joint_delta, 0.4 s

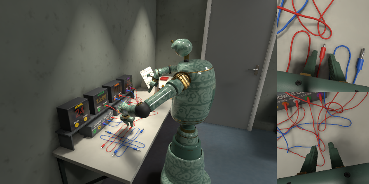R joints 78 47 -81 136 92 -115 122, 411 -167 212, 41 0 -91, 1 -100 0, 26. L joints 59 55 -80 95 105 -69 -38, 441 237 39, -1 -38 -92, -100 2 0, 26. Torso joints 350. Base. Camera -93 1262 753, 38 -86 -34, -92 -40 -2

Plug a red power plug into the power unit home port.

L484486499480480519487500 B500500500
